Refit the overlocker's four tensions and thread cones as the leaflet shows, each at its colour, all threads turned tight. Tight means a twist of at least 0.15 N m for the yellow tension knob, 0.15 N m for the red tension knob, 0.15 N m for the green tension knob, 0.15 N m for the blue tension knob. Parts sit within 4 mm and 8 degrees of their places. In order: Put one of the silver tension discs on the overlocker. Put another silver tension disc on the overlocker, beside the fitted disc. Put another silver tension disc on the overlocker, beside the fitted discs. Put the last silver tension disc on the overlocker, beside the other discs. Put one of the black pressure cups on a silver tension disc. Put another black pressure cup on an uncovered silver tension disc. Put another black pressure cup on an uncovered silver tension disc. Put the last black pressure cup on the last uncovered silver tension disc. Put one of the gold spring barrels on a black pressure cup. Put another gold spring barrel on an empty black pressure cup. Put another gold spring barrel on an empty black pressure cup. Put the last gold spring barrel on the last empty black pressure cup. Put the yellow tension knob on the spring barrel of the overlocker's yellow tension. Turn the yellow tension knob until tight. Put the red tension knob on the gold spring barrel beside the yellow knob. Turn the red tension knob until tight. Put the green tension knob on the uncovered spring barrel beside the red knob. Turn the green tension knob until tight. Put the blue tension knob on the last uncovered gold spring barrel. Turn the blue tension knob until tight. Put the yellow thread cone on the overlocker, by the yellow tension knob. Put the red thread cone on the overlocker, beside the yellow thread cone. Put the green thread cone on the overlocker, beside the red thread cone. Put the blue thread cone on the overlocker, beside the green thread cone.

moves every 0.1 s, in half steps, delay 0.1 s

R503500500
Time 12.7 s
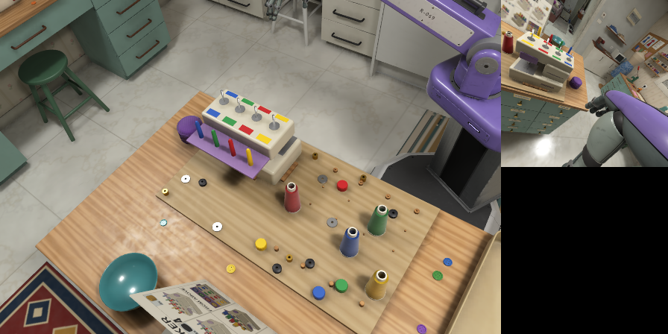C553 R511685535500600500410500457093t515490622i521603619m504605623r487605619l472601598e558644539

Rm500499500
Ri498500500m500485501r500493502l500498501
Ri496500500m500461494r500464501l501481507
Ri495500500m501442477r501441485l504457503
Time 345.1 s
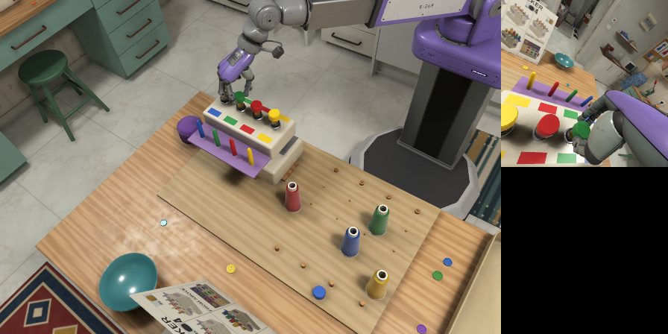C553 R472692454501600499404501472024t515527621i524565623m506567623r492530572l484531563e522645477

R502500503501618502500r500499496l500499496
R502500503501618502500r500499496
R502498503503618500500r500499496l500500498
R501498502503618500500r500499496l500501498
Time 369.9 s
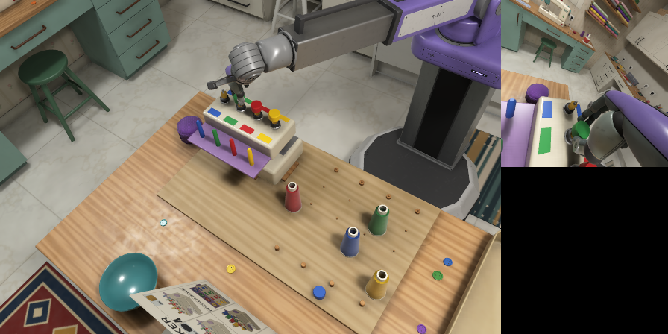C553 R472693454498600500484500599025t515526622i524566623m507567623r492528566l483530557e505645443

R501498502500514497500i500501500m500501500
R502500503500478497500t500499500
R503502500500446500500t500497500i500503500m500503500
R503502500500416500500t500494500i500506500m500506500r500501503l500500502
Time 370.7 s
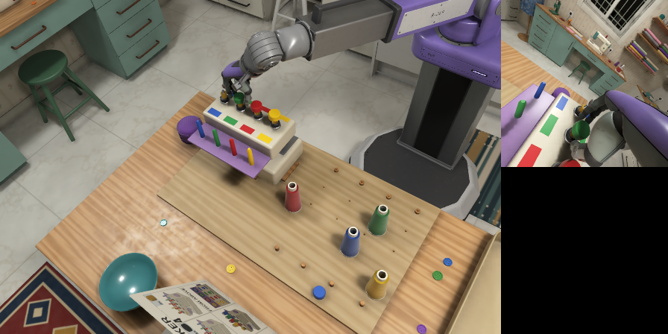C553 R472693454501600500416501554038t515520622i524573623m507574623r492530573l482531566e521645457

R502500503498382501500r500501503l500501505
R501500502498382501500r500501502l500501502
R501498502497382502500l500501502
R501498504497382502500
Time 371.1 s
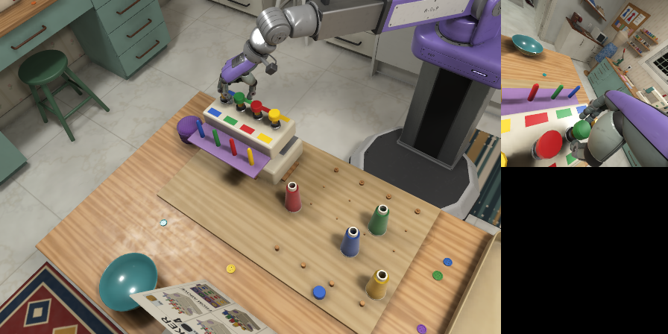C553 R472693454501600501403501476038t515521622i523574623m507574623r492531578l482532570e523646475

R501498504496382501500
R500500503497382500500
R500500503497384500500t500502500m500497500
R500498503497400500500t500505500i500496500m500494500
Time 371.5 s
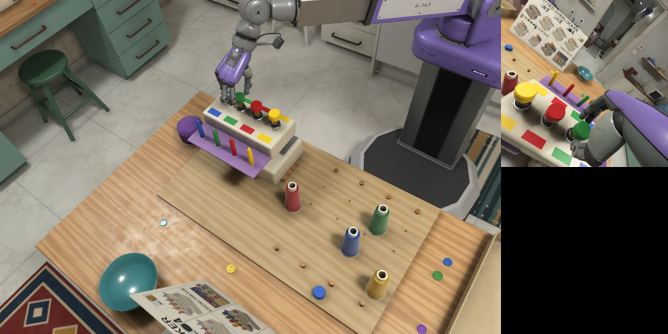C553 R472693454500600501449501414038t515521622i523574623m507574623r492531578l482533570e510646488

R500498503497422500500t500505500
R501500504497456500500t500505500m500494500
R501502502499482498500t500505500i500497500m500494500
R501500502499496498500t500499500i500497501m500497500
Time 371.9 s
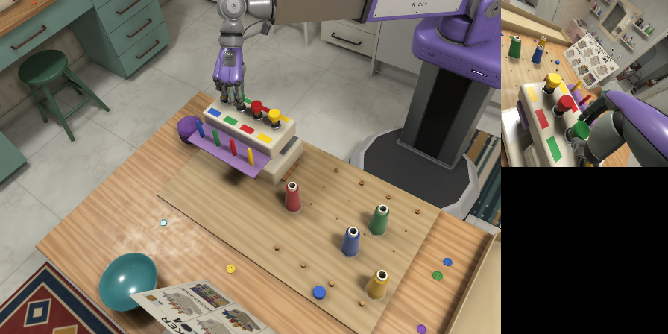C553 R472693454499600500483500401028t516526622i523570623m507568624r492531578l482533570e500645490

R501500502i500497500m500499499
Ri500495500
R502502503500514500500i500493499
R502500503500538500500t500503499i500498499m499498499
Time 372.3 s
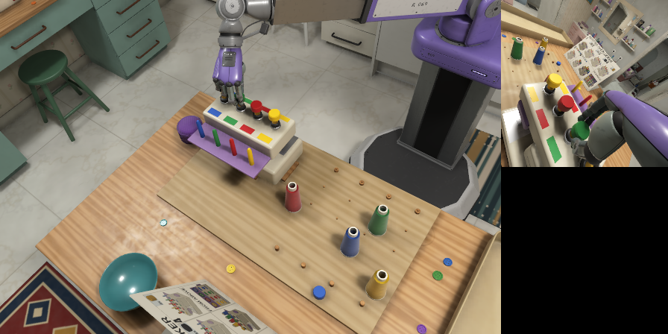C553 R472693454500600500481500402028t516524622i524566623m507568623r492531578l482533570e500645490

R502500503500568500500t500508498i500496499m499495499r500499498l501500499
R501500502500596500500t501513497i499494499m499493498r500499496l501499496
R503500500501612502500t501513497i499492499m500493498l502499496
R501500502501618502500r500499496l502499496
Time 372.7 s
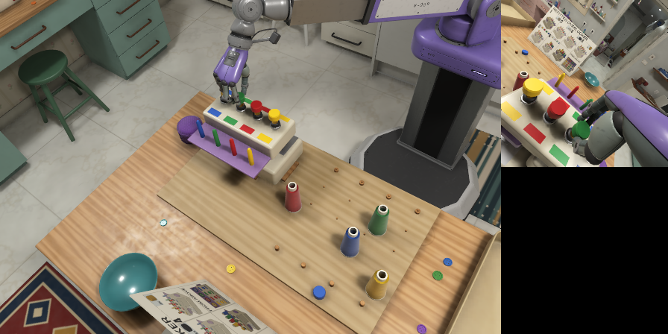C553 R472693454501600500430501429024t515527622i524566623m506566623r492531575l482532567e515646486

R501500502500618503500t502511497i499492498m500493498r500499496l502500496
R501500502500618503500r500499496l501499496
R501500502501618502500r500499496l501499496
R501500502501618502500r500499496l500499496
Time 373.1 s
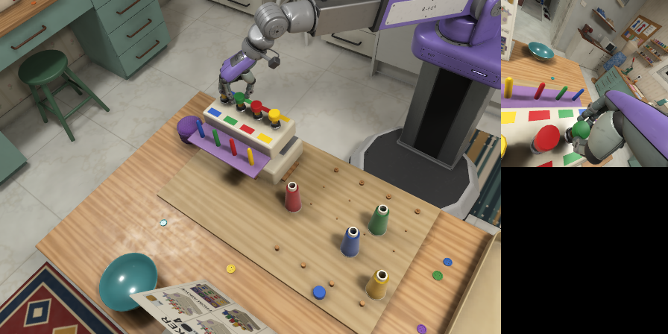C553 R472693454501600499400501502024t515527622i524566623m506566623r492529571l484531562e524646470

R501500502503616500500
R501498502503618500500r500499496l500500497
R501498502503620500500r500499496
R503500500503618500500
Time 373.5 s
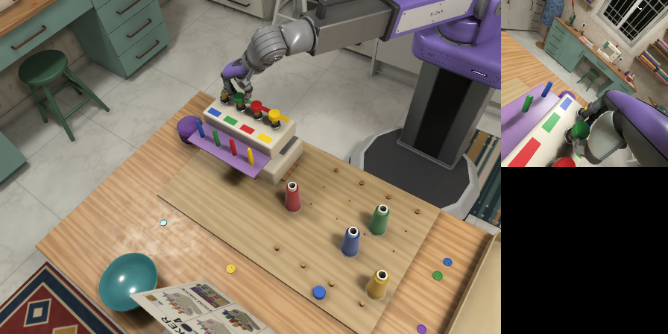C553 R472693454500600499432501573024t515526622i524565623m506566623r492528567l483530558e517645452

R503498500503608500500t501506498i499496499m500497499r500500499
R503498500502590499500t500501500i500501500m500501500r500501502l500500501
R503498500502562499500t500499500
R501498502502532499500
